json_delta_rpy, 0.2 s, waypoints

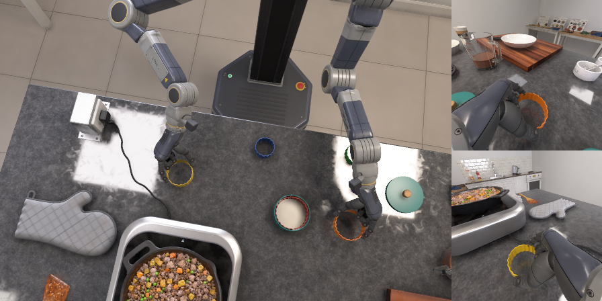R 594 -243 64, 49 42 -76, 65 -76 0, 51, tips 15 3 125, 15 92 126, 7 45 63, -10 42 56, -22 41 51. L 671 280 59, 53 -33 -78, -53 -85 0, 57, tips 15 2 125, 15 -96 126, 6 -44 66, -9 -40 59, -21 -40 53. Base. Camera 818 -71 1243, -25 -4 -97, -16 99 0

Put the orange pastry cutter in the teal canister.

{"right": {"position": {"x": -0.1, "y": -0.4, "z": 0.0}, "grip": 0.37, "thumb": {"thumb_x": 0.2, "thumb_y": 11.4, "thumb_z": 0.2}, "index": {"index_x": 1.0, "index_y": -10.9, "index_z": 1.2}, "middle": {"middle_x": 0.0, "middle_y": -0.5, "middle_z": 0.6}, "ring": {"ring_x": -0.1, "ring_y": 0.2, "ring_z": -0.3}, "little": {"little_x": 0.6, "little_y": -0.4, "little_z": 0.3}}, "left": {"position": {"x": -2.7, "y": -44.6, "z": 24.0}, "rotation": {"roll": 0.1, "pitch": 0.1, "yaw": -0.1}, "grip": 0.44, "thumb": {"thumb_x": 0.9, "thumb_y": -14.0, "thumb_z": 1.8}, "index": {"index_x": 1.0, "index_y": 14.0, "index_z": 1.0}, "middle": {"middle_x": 0.0, "middle_y": 0.0, "middle_z": -2.7}, "ring": {"ring_x": -0.5, "ring_y": -0.5, "ring_z": -1.2}, "little": {"little_x": 0.3, "little_y": -0.4, "little_z": -1.8}}, "base": {"forward": 0.0, "left": 0.1, "turn_left": 0.0}}
